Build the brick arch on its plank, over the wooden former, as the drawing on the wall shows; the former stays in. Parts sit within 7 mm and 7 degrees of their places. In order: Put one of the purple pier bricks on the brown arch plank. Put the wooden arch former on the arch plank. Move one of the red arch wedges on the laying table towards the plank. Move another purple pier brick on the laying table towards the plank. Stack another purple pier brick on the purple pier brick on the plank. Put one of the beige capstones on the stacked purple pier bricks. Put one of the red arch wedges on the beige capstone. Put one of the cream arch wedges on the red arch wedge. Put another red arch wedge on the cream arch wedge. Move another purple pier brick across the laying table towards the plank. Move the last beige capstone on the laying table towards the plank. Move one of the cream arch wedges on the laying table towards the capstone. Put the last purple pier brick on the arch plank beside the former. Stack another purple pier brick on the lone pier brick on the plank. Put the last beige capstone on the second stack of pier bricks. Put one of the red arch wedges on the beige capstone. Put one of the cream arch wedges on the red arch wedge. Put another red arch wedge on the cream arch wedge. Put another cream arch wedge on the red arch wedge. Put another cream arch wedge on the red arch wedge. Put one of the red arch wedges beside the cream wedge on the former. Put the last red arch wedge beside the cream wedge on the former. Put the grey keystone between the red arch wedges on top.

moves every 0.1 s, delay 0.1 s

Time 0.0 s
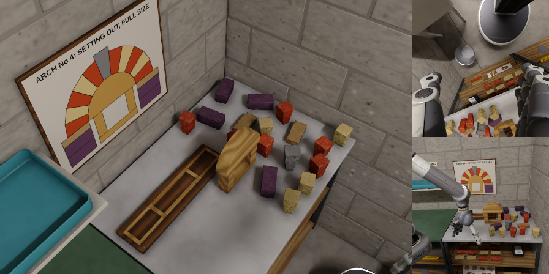C550 R644759354500600500407500464152t500408676i530590678m500590678r470590678e612632280

hold
B504500498
B513500494
B525500488
B537499482
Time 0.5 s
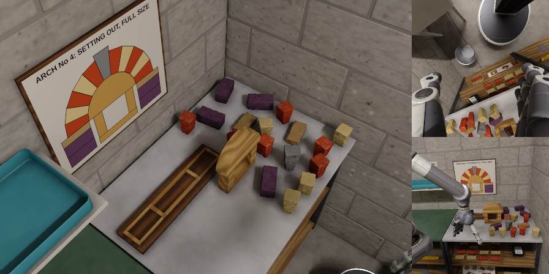C550 R644759358500600500406500466152t500408676i530590678m500590678r470590678e610632285

B548499476
B555499474
B560499472
B562498470
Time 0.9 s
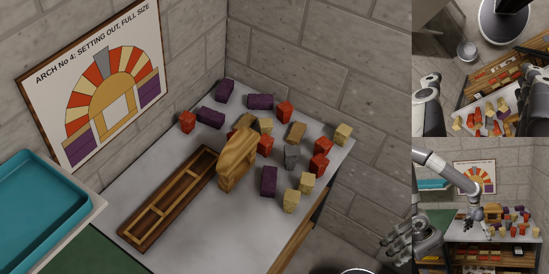C550 R644759378500600500404500473152t500408676i530590678m500590678r470590678e605632308

B561498470
R501500500 B557499474
B551499477
B543499479
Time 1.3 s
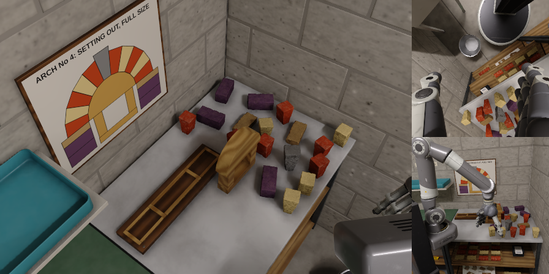C550 R646759401500600500402500482152t500408676i530590678m500590678r470590678e600632333

B533499484
B521500491
hold
B500500510
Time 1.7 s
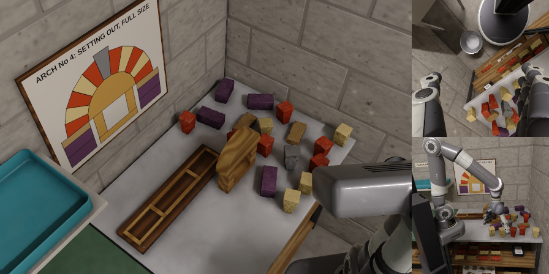C550 R646759408500600500401500484152t500408676i530590678m500590678r470590678e599632343

B499500527
R499500501 B500500545
B500500555
R498500500 B500500559
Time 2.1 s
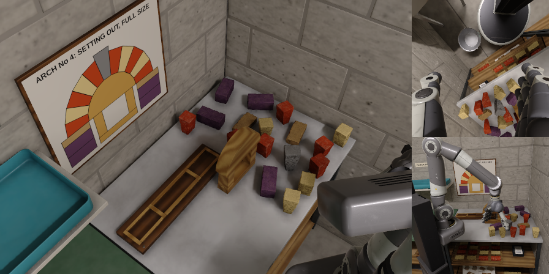C550 R634759414500600500404500471152t500408676i530590678m500590678r470590678e597632343

B500500555
R500500500 B500500544
B500500528
R501500500
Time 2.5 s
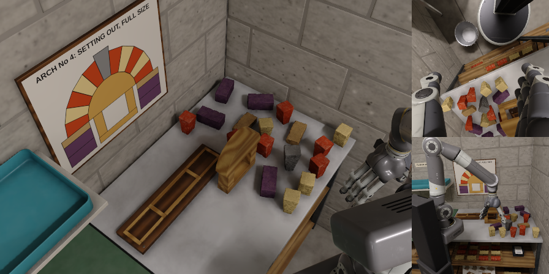C550 R623759418500600500409500460152t500408676i530590678m500590678r470590678e594632342

R502500499
hold
hold
hold
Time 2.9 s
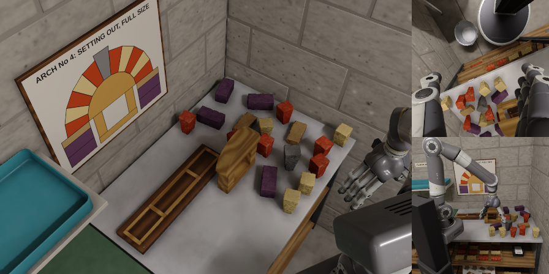C550 R624759417500600500408500460152t500408676i530590678m500590678r470590678e594632342

R492506506500502500500t500505500i500494500m500494500r500494500
R483513513500503500500t500512500i500488500m500488500r500488500
R475519520500505500500i500489500m500489500r500489500
R470523524500506500500t500510499i500490499m500490499r500490499
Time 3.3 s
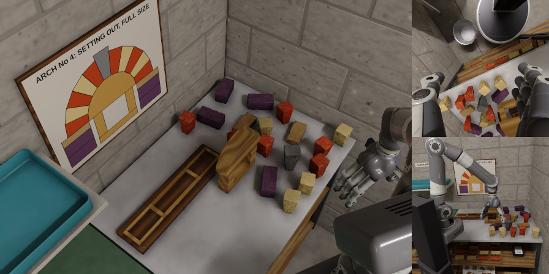C550 R617765423500600500407500465138t500418677i530579679m500579679r470579679e593633350

R467525527500507500500t500508499i500490499m500490499r500490499
R464527529501508500500t500507500i500489500m500489500r500489500
R463528529501509500500t500506500i500488500m500488500r500488500
R464527529501509500500t500507500i500488500m500488500r500488500
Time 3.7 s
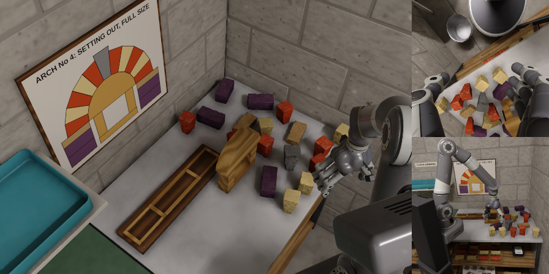C550 R600778436501600499402501478114t500427676i530564678m500564678r470564678e587637367

R464527529501509500500t500508500i500488500m500488500r500488500
R463528529501509501500t500509499i500488500m500488500r500488500
R463528529501508501500t500509499i500488500m500488500r500488500
R464528529501508500500t500510500i500495500m500495500r500495500
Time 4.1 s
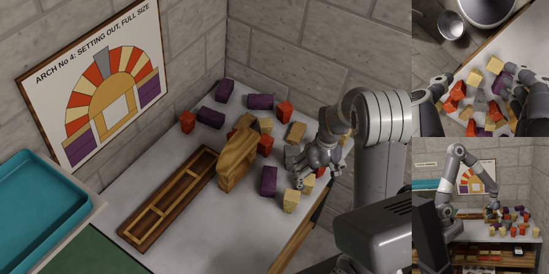C550 R584791449501600499400501491089t500437676i530549678m500549678r470549678e579645384

R464529529501509500500t500510500i500495500m500495500r500495500
R464530529501509501500t500511500
R466531529501509501500t500511500e474529529
R468532528501509500500t500502500i500497500m500497500r500497500
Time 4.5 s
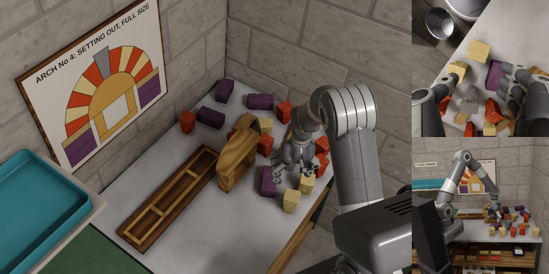C550 R570803460501600499400501504076t500447676i530547678m500547678r470547678e568657398

R471534525502508501500t500507500i500494500m500494500r500494500
R477535522502508501500t500501500i500499500m500499500r500499500
R485531517501506501500t500508500i500497500m500497500r500497500
R491524511501504501500t500502500i500502500m500502500r500502500
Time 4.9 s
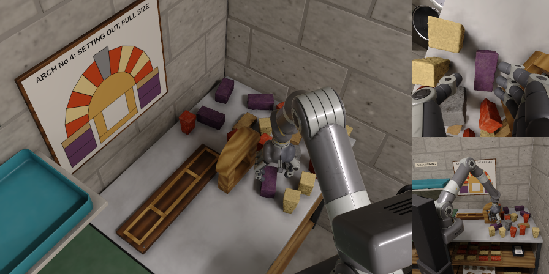C550 R559819470500600499401501516067t500453676i530543678m500543678r470543678e560671409

R496513505i500502500m500502500r500502500
hold
hold
hold
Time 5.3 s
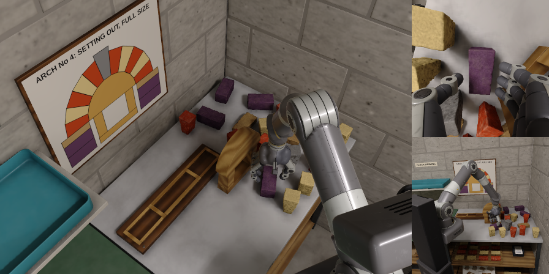C550 R558821471500600500401500517069t500453676i530545678m500545678r470545678e559674411

R500509500
R500518500
R500522500
R500520500t500504500i500496500m500496500r500496500
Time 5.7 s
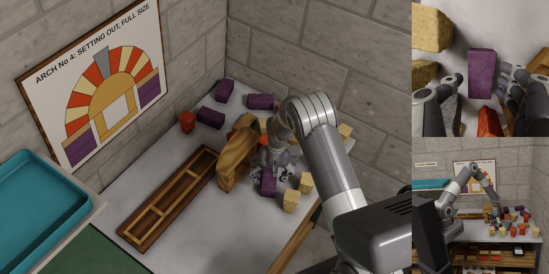C550 R558828471500600500401500517069t500453676i530545678m500545678r470545678e559678413

R501515500t500512500i500488500m500488500r500488500
R501511500t500512500i500488500m500488500r500488500
R500506500t500501500i500499500m500499500r500499500
Rt500503498i500500499m500500499r500500499
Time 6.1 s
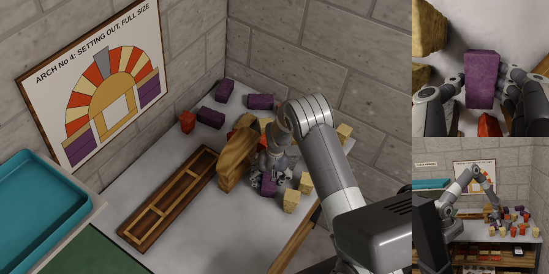C550 R558832471500600500401500517053t500460676i530537678m500537678r470537678e559681416

Rt500512497i500495499m500495499r500495499
Rt500520494i500490498m500490498r500490498
R500498500t500519495i500490498m500490498r500489498
R500492500t500521495i500487498m500487498r500487498
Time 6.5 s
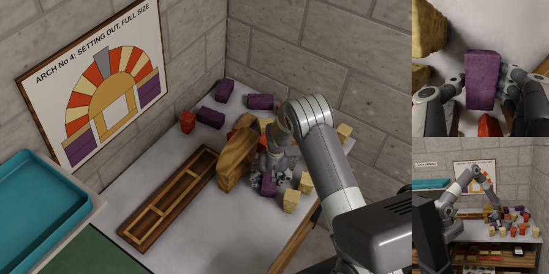C550 R559833471500600500401500517051t500463675i530537678m500537678r470537678e559681416

R500484500
R500473499500501500500
R501465498501502501500t500521494e499477484
R501464499501502501500e500477483
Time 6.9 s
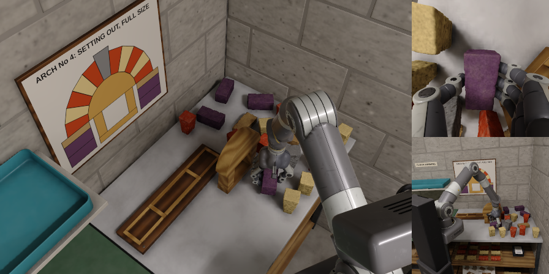C550 R559823471499600501402499518050t500463675i530536678m500536678r470536678e560674411

R501469498501502500500
R501482499500501500500
hold
hold
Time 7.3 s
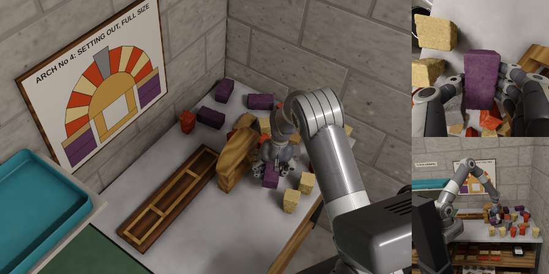C550 R559815470499600501402498520050t500463675i530536678m500536678r470536678e560669407

hold
hold
R499484498501501500500
R498469497501503500500
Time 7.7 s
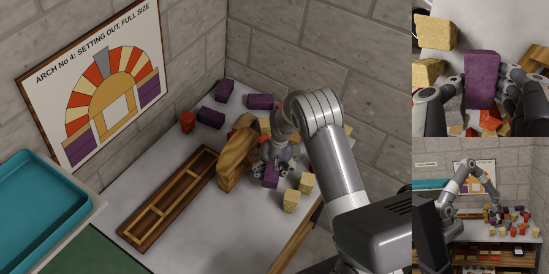C550 R559813470499600501402498521050t500463675i530536678m500536678r470536678e560667406

R497456496501504500500
R496450495501504501500
R491446497501505501500
R487445500501506500500
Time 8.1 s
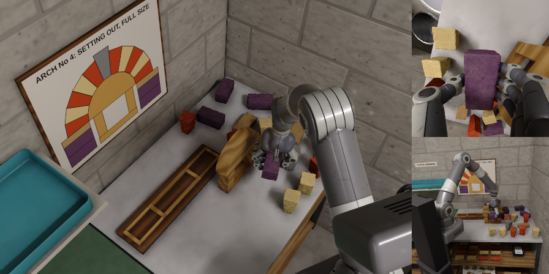C550 R556789469498600504404497528050t500463675i530536678m500536678r470536678e562656394

R480448504501506500500
R474452508500506500500
R466459512500506500500e486499489
R460467516500506500500
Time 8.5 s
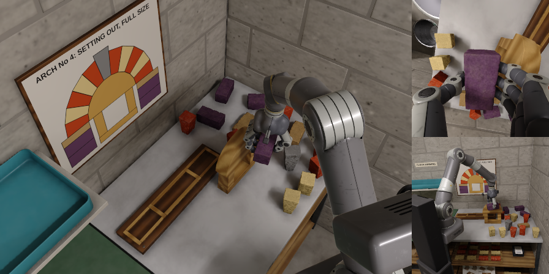C550 R543770473498600505407496537050t500463675i530536678m500536678r470536678e559651385

R454477519500505499500
R452486521500505499500
R451495522500505500500
R451502522501505501500
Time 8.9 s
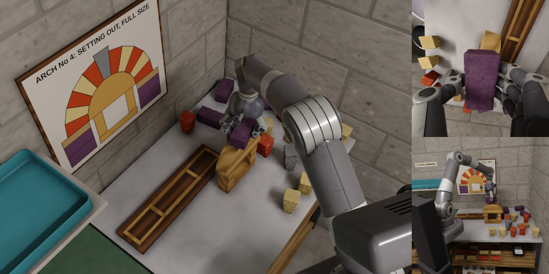C550 R524765481500600505410498544050t500463675i530536678m500536678r470536678e549659389

R454511521501505501500
R456520520501505501500
R461530519501505501500
R467537516501504501500
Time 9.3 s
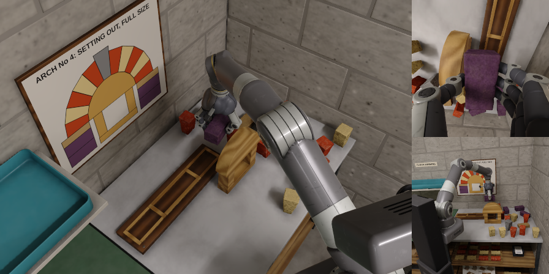C550 R503777491500600505414497552050t500463675i530536678m500536678r470536678e539675399

R475543512501504502500
R481547509501504503500
R487550506502504502500
R492551503502504502500e489528506
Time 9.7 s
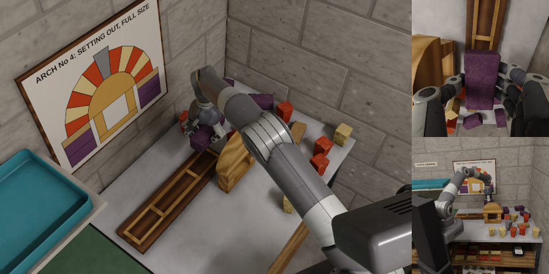C550 R494799494499600506418495557050t500463675i530536678m500536678r470536678e533691406

R496549500502504503500
R500543499502503502500
R502534499501502502500
R501524499
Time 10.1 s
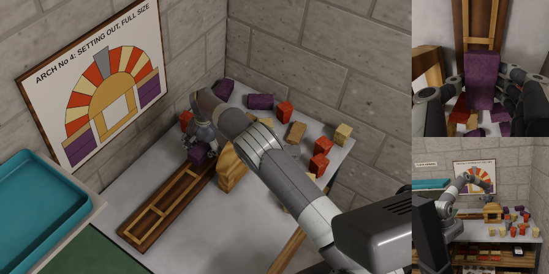C550 R494816494497600507420493560050t500463675i530536678m500536678r470536678e530702408

R501511499
R501501500
R501497500501500500500
hold
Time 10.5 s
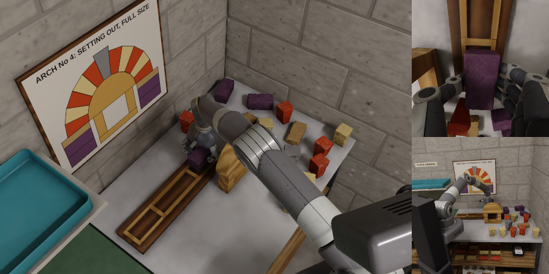C550 R494820494496600508421492560050t500463675i530536678m500536678r470536678e530703409

hold
hold
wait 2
R501497499
hold
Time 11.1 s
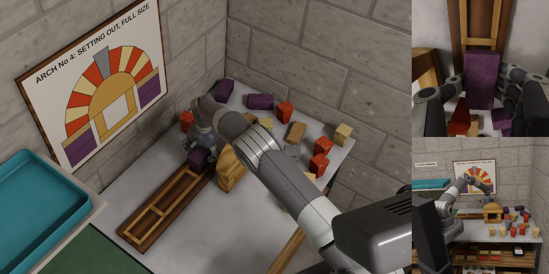C550 R494820494496600508421492560050t500463675i530536678m500536678r470536678e530703409

hold
hold
R500505499
R500511499500500501500
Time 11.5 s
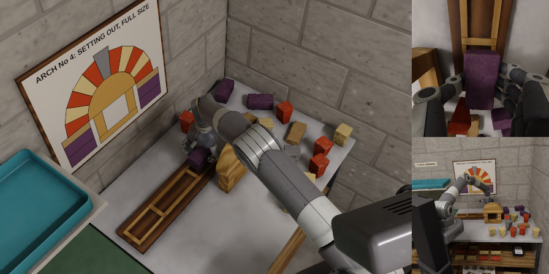C550 R494820494496600508420492560050t500463675i530536678m500536678r470536678e530703409

R501511499
R501506500
R501502497
R500499495499500500500
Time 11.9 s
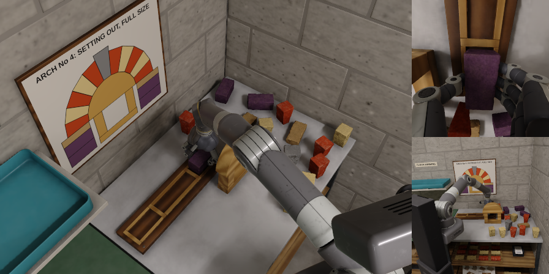C550 R494825493495600508421492560050t500463675i530536678m500536678r470536678e530705409

R500499496498500499500
R500501499497500498500
R499503501495500498500
R499503502495500498500
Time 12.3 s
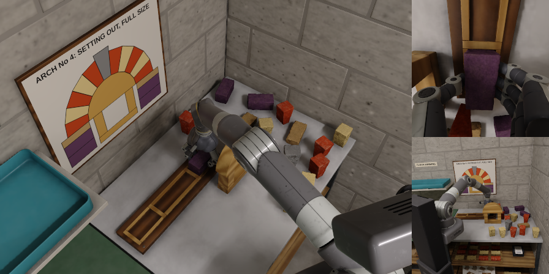C550 R494826493498600503420496561050t500463675i530536678m500536678r470536678e530710411

R499502501497500498500
R499501501t500516496i500491498m500491498r500491498
R500500500499500500500t500505499i500497499m500497499r500497499
R501499500t500499500i500501500m500501500r500501500
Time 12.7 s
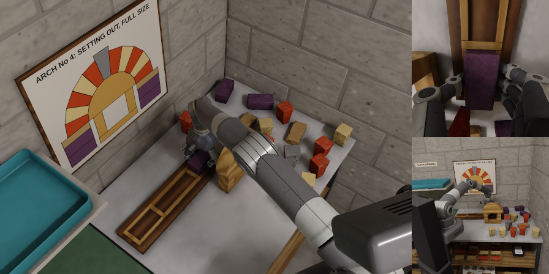C550 R494827493500600500420500561051t500462676i530537678m500537678r470537678e531715413

Rt500498500i500502500m500502500r500502500
Rt500497500i500503500m500503500r500503500
Rt500496500i500504500m500504500r500504500
Rt500492500i500507500m500507500r500507500
R500500500
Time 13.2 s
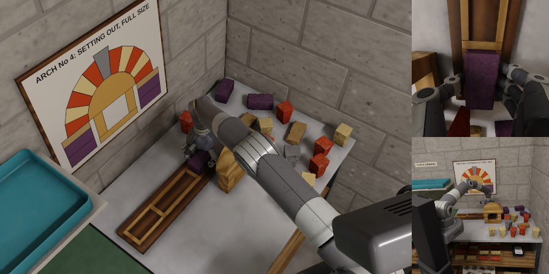C550 R494827493499600499420500561059t500458676i530540678m500541678r470541678e531715413

hold
Rt500498500
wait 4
R500500500
hold
hold
R500493501
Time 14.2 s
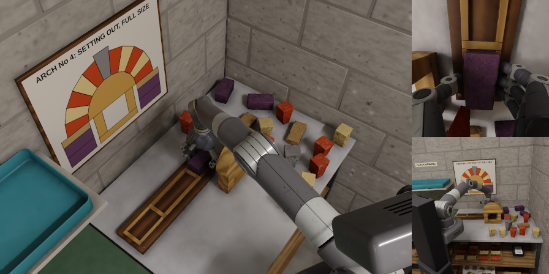C550 R494827493499600499420500561069t500453676i530545678m500545678r470545678e531715413

R501484502
R502473503
R503465504t500503500i500497500m500497500r500497500
R503457506500501499500i500498500m500498500r500498500
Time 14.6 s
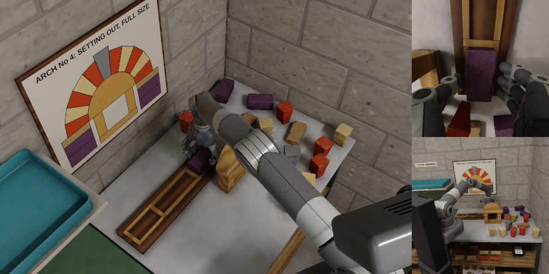C550 R494816495499600499420500561069t500453676i530545678m500545678r470545678e532708412

R503452506t500502500i500498500m500498500r500498500
R505449504499500499500t500504500i500498500m500498500r500498500
R508448501t500501500i500499500m500499500r500499500
R512450498499500499500
